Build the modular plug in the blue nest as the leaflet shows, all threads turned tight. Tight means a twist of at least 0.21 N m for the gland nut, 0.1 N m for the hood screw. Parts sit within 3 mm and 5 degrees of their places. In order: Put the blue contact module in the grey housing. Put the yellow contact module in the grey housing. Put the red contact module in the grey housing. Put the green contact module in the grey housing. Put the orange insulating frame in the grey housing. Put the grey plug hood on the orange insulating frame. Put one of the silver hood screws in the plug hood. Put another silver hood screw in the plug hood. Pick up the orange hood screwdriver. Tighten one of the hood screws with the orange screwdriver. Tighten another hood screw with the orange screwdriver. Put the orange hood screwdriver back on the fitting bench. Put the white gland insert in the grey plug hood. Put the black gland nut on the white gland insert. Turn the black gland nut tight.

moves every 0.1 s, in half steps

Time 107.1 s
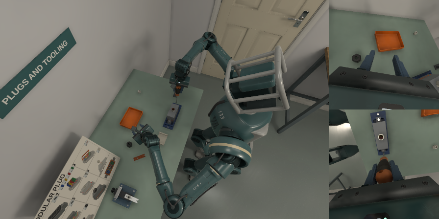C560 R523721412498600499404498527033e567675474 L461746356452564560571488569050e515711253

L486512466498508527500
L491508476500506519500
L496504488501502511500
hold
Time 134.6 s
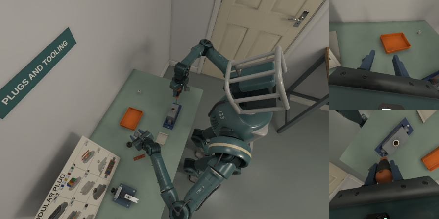C560 R523727412500600498416498446033e564688474 L459747351446557562575500566050e520711249

R499504502500608500500
R497504501500608500500e502488501
R500504500500608500500
R500504500500608500500
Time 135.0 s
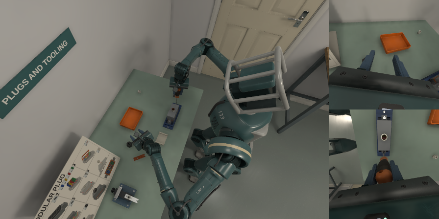C560 R523727413499600499402499521033e565686474 L459748351446557562575500566050e520712249

R500504500500608500500
R500504500500608500500
R500504500500606500500e503490503
R500504500500606500500
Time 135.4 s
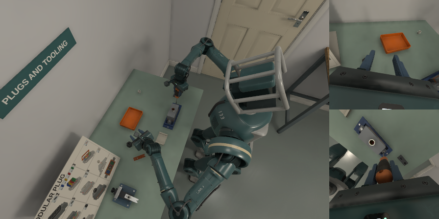C560 R523727412499600500445499583033e564684474 L459747351446557562575500566050e520711249

R500504500500608500500
R500504500500608500500
R500506500498608499500
R502506501498608499500e504490501
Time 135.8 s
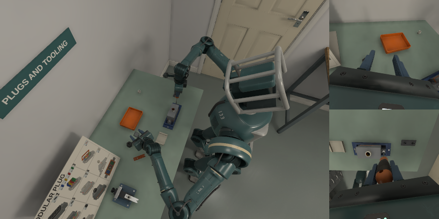C560 R523727413500600500520499598033e564683474 L459747351446557562575500566050e520711249

R502506501500608500500
R500506500500608500500
R500506500500608500500
R500506500500606500500
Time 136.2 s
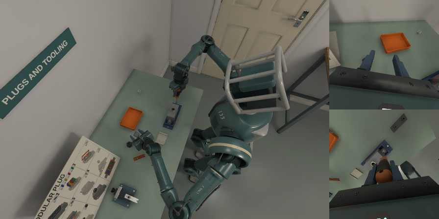C560 R523727413501600500584499555033e565680474 L459747351446557562575500566050e520711249

R501506498500606500500e504488501
R500506500500608500500
R500506500500600500500
R500506500498564499500
